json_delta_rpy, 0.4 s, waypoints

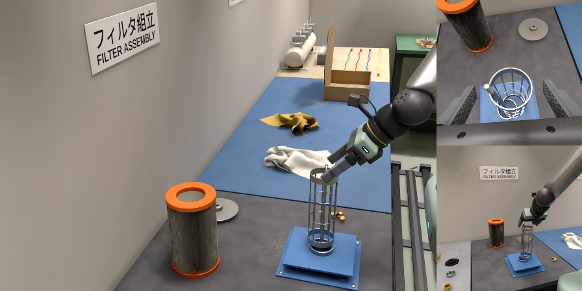R 382 208 1048, 70 0 -72, -3 -100 -3, 92. Camera 309 1178 1545, 31 -86 -42, -95 -32 -4

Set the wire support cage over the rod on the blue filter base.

{"arm": {"position": {"x": 18.3, "y": -0.1, "z": -28.9}, "rotation": {"roll": 0.4, "pitch": 0.1, "yaw": 0.1}}}
